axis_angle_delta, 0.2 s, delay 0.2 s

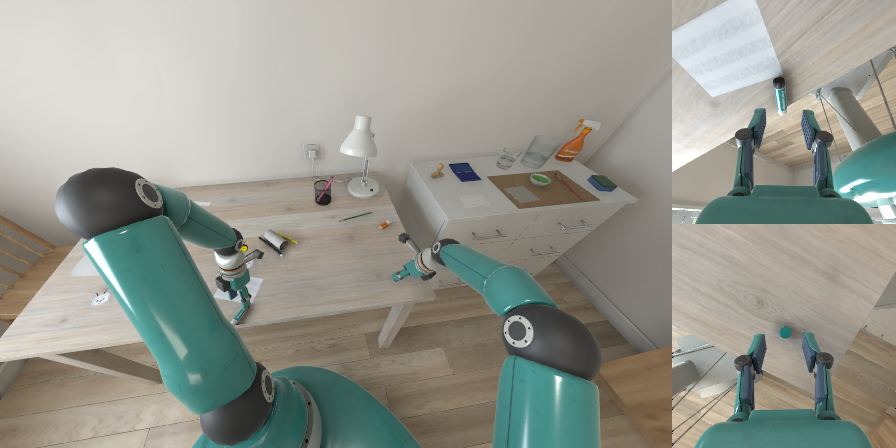R 585 109 71, 10 38 -92, 96 -27 0, 48. L 184 466 86, -23 -3 -97, 9 -100 1, 46. Camera 124 48 751, 54 41 -73, 60 -80 0

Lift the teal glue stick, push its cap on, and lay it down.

right position: 0.0 0.0 -0.4
left position: -0.8 0.6 -2.1; rotation: 0.69 0.69 -0.23 0.6
